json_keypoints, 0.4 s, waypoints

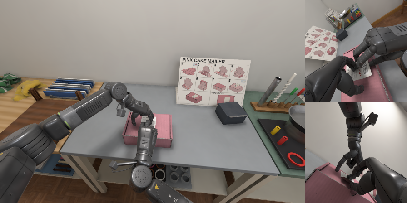R 487 5 869, 81 -14 -57, 56 -9 82, 23, tips 16 25 125, 24 64 126, 6 63 125, -10 41 61, -22 40 56. L 534 26 856, -1 6 -100, -12 99 6, 52, tips 15 -13 125, 24 -80 126, 7 -79 125, -10 -41 66, -21 -39 60. Base. Head -3 39. Camera 100 -3 1382, 75 -4 -66, -5 -100 0
{"right": {"points": [389.3, 22.0, 936.9, 474.4, 7.1, 850.9, 498.7, 3.1, 886.5], "thumb": [15.6, 24.9, 124.8], "index": [24.0, 63.6, 125.8], "middle": [5.9, 62.7, 124.9], "ring": [-10.3, 40.9, 61.2], "little": [-21.6, 39.5, 56.1]}, "left": {"points": [535.1, 18.5, 975.3, 530.1, 61.6, 857.8, 538.8, -9.5, 853.3], "thumb": [14.8, -12.7, 124.8], "index": [24.2, -80.3, 125.5], "middle": [6.6, -78.8, 125.0], "ring": [-9.6, -40.6, 66.3], "little": [-21.5, -39.3, 59.9]}, "base": [0.0, 0.0, 0.000], "head": [-0.051, 0.679]}

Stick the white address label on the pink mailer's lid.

{"right": {"points": [367.8, 25.9, 944.3, 453.2, 11.2, 858.7, 476.5, 7.4, 892.6], "thumb": [15.5, 26.9, 123.7], "index": [24.0, 63.8, 125.8], "middle": [6.0, 63.4, 124.9], "ring": [-10.3, 40.8, 64.0], "little": [-21.1, 39.6, 59.0]}, "left": {"points": [536.1, 18.1, 966.1, 529.9, 66.3, 849.8, 539.6, -9.9, 843.3], "thumb": [15.0, -13.5, 124.7], "index": [23.8, -82.2, 125.2], "middle": [6.0, -87.5, 127.0], "little": [-21.3, -39.3, 60.0]}, "base": [0.0, -0.1, 0.000]}
